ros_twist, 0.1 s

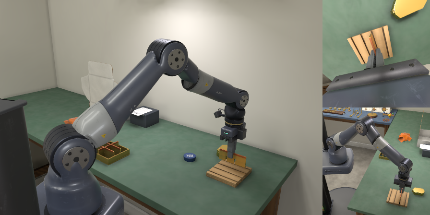R 519 -373 895, 1 0 -100, 93 -36 1, 3. Base. Camera -490 -441 1412, 89 31 -32, 33 -94 0

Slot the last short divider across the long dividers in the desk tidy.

twist: {linear: {x: -0.008, y: 0.107, z: 0.156}, angular: {x: 0.00, y: 0.00, z: 0.13}}
gripper: {position: 0.000}
cmd_vel: {linear: {x: 0.000, y: 0.000}, angular: {z: 0.00}}
